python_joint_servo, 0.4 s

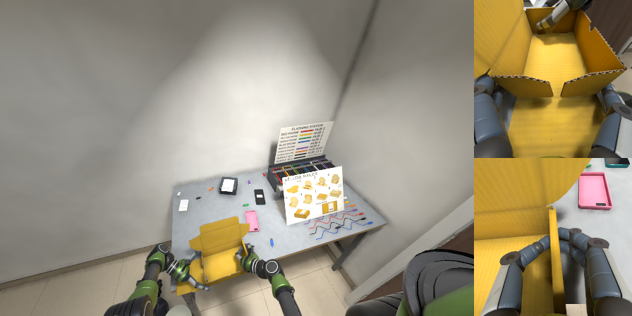R joints 2 -12 83 72 -48 21, 530 -147 851, 82 6 -56, 7 -100 0, 4, tips 0 -8 143, 12 13 146, -12 13 145. L joints 4 24 34 43 -108 -37, 482 54 848, 6 -89 -46, -99 -1 -12, 126, tips 0 84 140, 12 -83 141, -12 -78 143. Torso joints 755. Base. Head -13 37. Camera 116 -18 1776, 78 -18 -60, -22 -98 0
right.servo_j([0.040, -0.210, 1.454, 1.256, -0.843, 0.361])
right.gripper.move(0.004)
right.move_thumb(0.000, -0.008, 0.143)
right.move_index(0.012, 0.013, 0.146)
right.move_middle(-0.012, 0.013, 0.145)
left.servo_j([0.067, 0.422, 0.597, 0.746, -1.893, -0.651])
left.gripper.move(0.126)
left.move_thumb(0.000, 0.084, 0.140)
left.move_index(0.012, -0.083, 0.141)
left.move_middle(-0.012, -0.078, 0.143)
torso.move(0.755)
base.move(0.000, 0.000, 0.000)
head.move(-0.224, 0.642)

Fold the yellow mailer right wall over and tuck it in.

right.servo_j([0.050, -0.205, 1.406, 1.336, -0.841, 0.247])
right.gripper.move(0.000)
right.move_thumb(0.000, 0.001, 0.139)
right.move_index(0.012, 0.003, 0.142)
right.move_middle(-0.012, 0.003, 0.142)
left.servo_j([0.066, 0.423, 0.595, 0.748, -1.891, -0.649])
left.gripper.move(0.120)
left.move_thumb(0.000, 0.061, 0.150)
left.move_index(0.012, -0.064, 0.149)
left.move_middle(-0.012, -0.062, 0.150)
